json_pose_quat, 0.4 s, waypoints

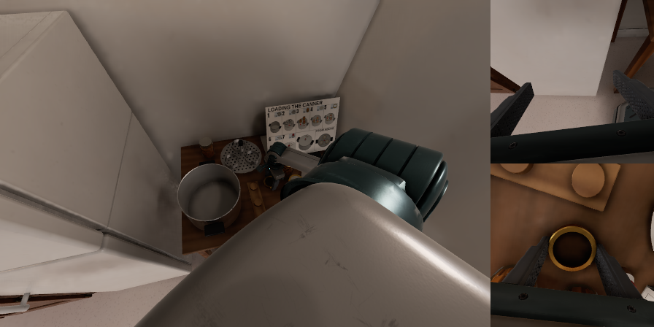R 340 -474 772, -1 0 -100, 92 -40 -1, 71. L 315 373 920, 61 -27 -75, -40 -92 0, 128. Base. Head -44 56. Camera 102 -51 1635, 40 -39 -83, -70 -71 0
{"right": {"position": [0.340, -0.474, 0.772], "rotation": [0.002, -0.836, -0.549, 0.002], "gripper": 0.071}, "left": {"position": [0.315, 0.373, 0.920], "rotation": [0.072, 0.914, -0.193, 0.350], "gripper": 0.128}, "base": [0.000, 0.000, 0.000], "head": [-0.775, 0.974]}

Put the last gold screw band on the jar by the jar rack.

{"right": {"position": [0.369, -0.467, 0.842], "rotation": [0.001, -0.713, -0.701, 0.001], "gripper": 0.061}, "base": [0.000, 0.000, 0.001]}
